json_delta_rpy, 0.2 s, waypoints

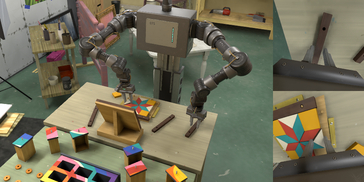R 376 -125 860, -1 15 -99, 1 -99 -15, 35. L 420 341 844, 0 0 -100, -21 -98 0, 33. Base. Camera 1756 539 1948, -77 -33 -55, -40 91 1

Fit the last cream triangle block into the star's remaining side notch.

{"right": {"position": {"x": -0.2, "y": 1.0, "z": -3.1}, "grip": 0.46}, "left": {"position": {"x": 0.1, "y": 0.1, "z": -2.2}, "rotation": {"roll": 0.0, "pitch": -0.1, "yaw": 0.0}, "grip": 0.13}}
